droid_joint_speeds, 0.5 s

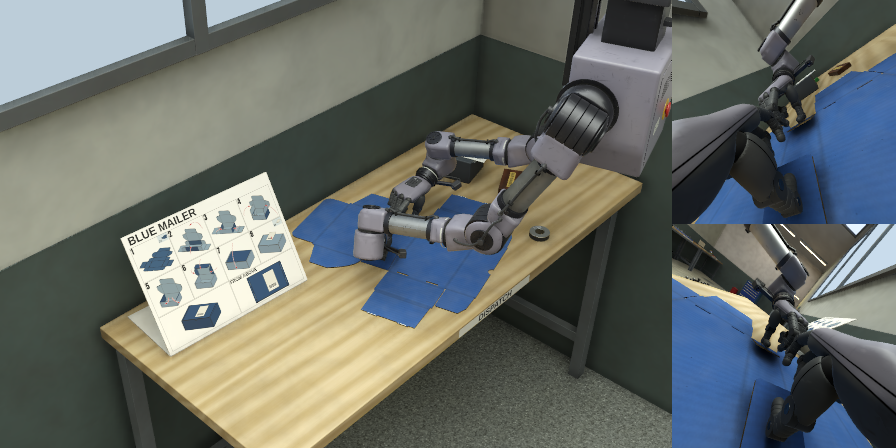R joints 21 -2 60 64 -71 -91, 520 -44 32, 13 45 -88, 23 85 47, 29, tips 16 16 108, 24 76 110, 5 44 74, -11 40 66, -27 37 60. L joints 21 -2 60 64 -72 -92, 520 48 31, 13 -45 -88, -23 85 -47, 29, tips 16 -16 108, 24 -76 109, 5 -44 75, -11 -40 67, -27 -37 59. Torso joints 595. Base. Camera -286 1792 1451, 39 -71 -58, -88 -48 -1

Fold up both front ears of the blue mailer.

[-0.08, 0.15, 0.33, 0.08, -0.16, 0.21, 0.69, 0.000, 0.000, 0.000, 0.000, 0.000, 0.000, 0.000, 0.000, 0.000, 0.000, 0.000, 0.000, 0.000, 0.000, 0.000, -0.08, 0.15, 0.34, 0.08, -0.16, 0.21, 0.70, 0.000, -0.002, 0.000, 0.000, 0.000, 0.000, 0.000, 0.000, 0.000, 0.000, 0.000, 0.000, 0.000, 0.000, 0.000, 0.000, 0.000, 0.000, 0.000]
